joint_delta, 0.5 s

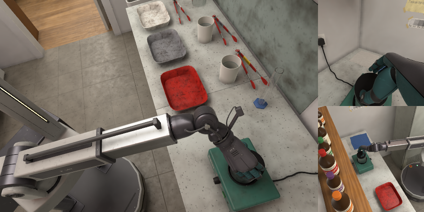R joints -38 101 199 -39 -65 92, 751 415 217, 41 33 -85, 76 -64 12, 57, tips 16 12 122, 21 82 123, 4 86 123, -12 88 120, -28 89 104. Torso joints 596. Camera 655 152 903, -36 38 -85, 86 50 -14

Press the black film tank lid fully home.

R500494499498504504508t499497500i500506500m500501500r500500500l500501500
